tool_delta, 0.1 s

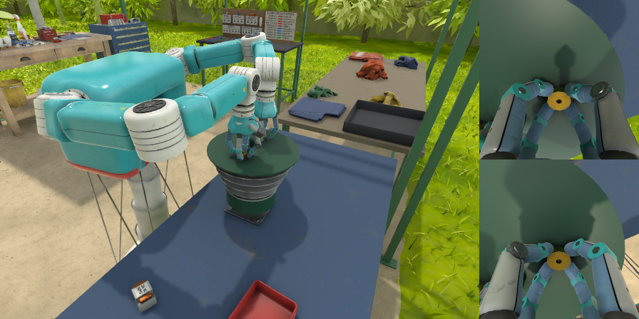R 13 413 679, 1 100 0, -97 1 26, 23, tips 0 -18 122, 18 0 122, 0 18 122, -18 0 122. L 78 412 789, -1 100 0, 26 0 97, 23, tips 0 18 122, 18 0 122, 0 -18 122, -18 0 122. Base. Camera 679, 1 54 84, 100 -1 0

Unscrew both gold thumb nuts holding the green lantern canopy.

R500501499500500512504t500497500i503500500m500503500r497500500 L501500500500500512504t500503500i503500500m500497500r498500500
